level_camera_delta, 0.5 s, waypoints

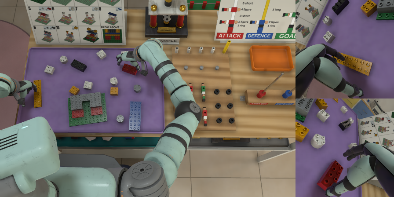R -78 1093 556, 0 100 0, -93 -1 36, 76, tips 13 -5 104, 20 84 105, 5 84 105. L -489 1093 410, -11 95 -29, -34 -31 -89, 49, tips 13 3 105, 13 -81 105, 5 -36 62. Base. Camera 1949, 0 94 35, 100 0 0

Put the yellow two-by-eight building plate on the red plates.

R500500500500500500499t500500500i500500500m500500500 L507503518509562480481t500486486i500513486m500500499 B500500500
